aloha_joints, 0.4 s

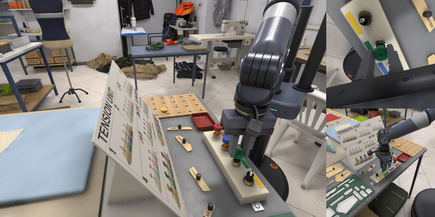R joints -9 53 60 0 66 -32, 625 95 76, 1 0 -100, 66 -75 0, 25. Torso joints 520. Base. Camera 1023 185 419, -64 -58 -50, -66 75 -2
[-0.164, 0.918, 1.055, 0.004, 1.155, -0.554, 0.23, 0.520, 0.000, 0.000, 0.000]

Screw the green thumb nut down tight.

[-0.161, 0.916, 1.059, 0.005, 1.159, 0.338, 0.17, 0.520, 0.000, 0.000, 0.000]
